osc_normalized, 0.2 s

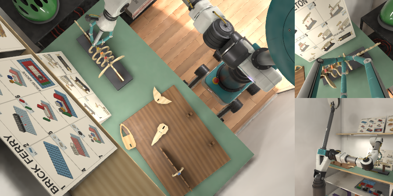R 530 -563 177, 54 -9 -84, -77 -46 -44, 3, tips 0 -6 199, 10 6 200, -6 3 199. Base. Camera 624 -103 1468, -8 -9 -99, -73 68 0

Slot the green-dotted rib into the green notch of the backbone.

[-0.002, 0.002, -0.044, 0.000, 0.000, 0.000, 1.00, 0.000, 0.000, 0.000, 0.000, 0.000, 0.000, 0.000, 0.000, 0.000, 0.000, 0.000, 0.000]
